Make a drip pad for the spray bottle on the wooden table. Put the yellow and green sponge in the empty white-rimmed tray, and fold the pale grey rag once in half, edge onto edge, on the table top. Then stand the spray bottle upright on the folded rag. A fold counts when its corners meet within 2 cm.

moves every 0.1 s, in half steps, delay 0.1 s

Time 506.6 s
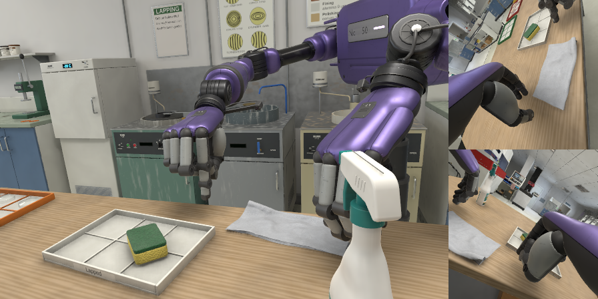C515 R485578436496592461466462414000t537577640i530582717m510576630r483571616l461568604e539506608 L561578386513598486593493537052t526457718i537380719m507379719r478378713l452374691e698513359

hold
hold
R527498502e509532492
R551502501e506538499
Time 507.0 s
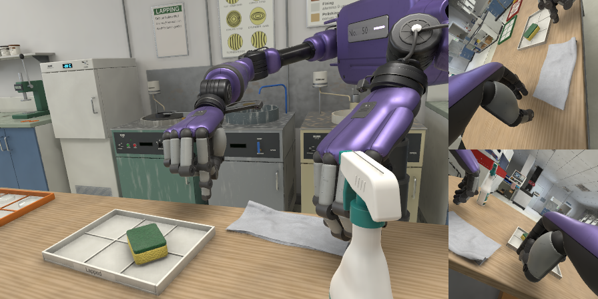C515 R485578436496592461465462414000t537577640i530582717m510576630r483571616l461568604e539506607 L561578386513598486593493537052t526457718i537380719m507379719r478378713l452374691e698513359

R575504497e505534507
R586504496e504526508
R590512501e502524507
R583520506e503528505
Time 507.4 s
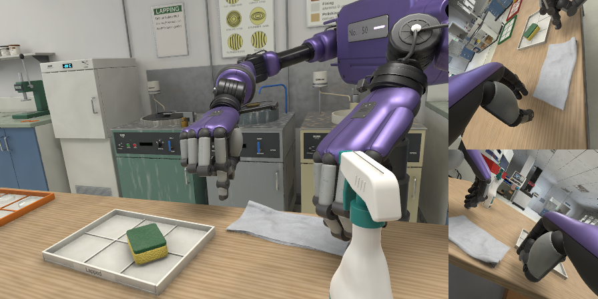C515 R498578435495592461465461415000t537577640i530582717m510576630r483571616l461568604e538510611 L561578386513598486593493537052t526457718i537380719m507379719r478378713l452374691e698512359

R565528512e505530507
R544532519503498497500e504524508
R529526521
R525520523
